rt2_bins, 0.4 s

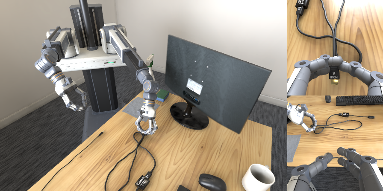R 637 -25 195, 47 52 -71, 74 -67 0, 9, tips 0 -13 146, 12 12 147, -12 12 147. L 719 251 26, 49 -26 -83, -71 -68 -21, 3, tips 0 14 130, 12 5 128, -12 -17 132. Camera 1268 141 680, -79 16 -59, 20 98 -1

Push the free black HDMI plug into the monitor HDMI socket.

0 128 128 128 128 128 128 237 128 128 128 128 128 128 128 128 128 126 130 119 128 129 129 255 128 129 130 128 128 128 128 126 129
